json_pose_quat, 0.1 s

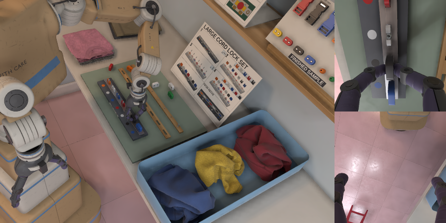R 388 -130 350, 0 0 -100, 0 100 0, 126, tips 0 -74 146, 0 74 147. L 255 390 51, -1 -4 -100, 34 94 -5, 4, tips 0 10 144, 0 -10 145. Base. Camera 812 -316 1153, -33 57 -75, 77 63 14
{"right": {"position": [0.388, -0.130, 0.350], "rotation": [0.001, 0.000, -1.000, 0.001], "gripper": 0.126, "thumb": [0.000, -0.074, 0.146], "index": [0.000, 0.074, 0.147]}, "left": {"position": [0.255, 0.390, 0.051], "rotation": [0.003, -0.172, -0.985, 0.023], "gripper": 0.004, "thumb": [0.000, 0.010, 0.144], "index": [0.000, -0.010, 0.145]}, "base": [0.000, 0.000, 0.000]}

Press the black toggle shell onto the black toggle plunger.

{"left": {"position": [0.255, 0.391, 0.045], "gripper": 0.000, "thumb": [0.000, -0.007, 0.135], "index": [0.000, 0.017, 0.130]}}
